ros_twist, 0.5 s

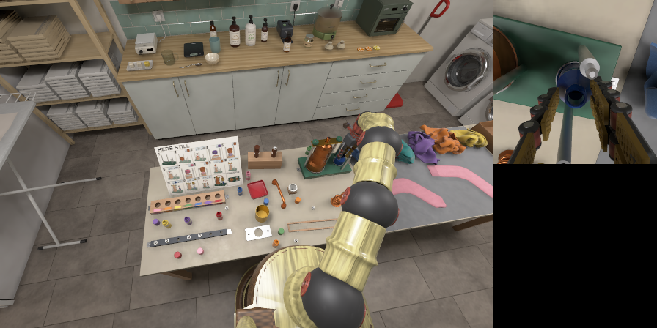R 717 -396 909, -1 0 -100, 38 -92 -1, 40. Base. Camera 52 183 1895, 53 -2 -85, -3 -100 0

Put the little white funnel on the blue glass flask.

twist: {linear: {x: -0.063, y: 0.010, z: 0.154}, angular: {x: 0.00, y: 0.00, z: 0.00}}
gripper: {position: 0.040}
cmd_vel: {linear: {x: 0.000, y: 0.000}, angular: {z: 0.000}}
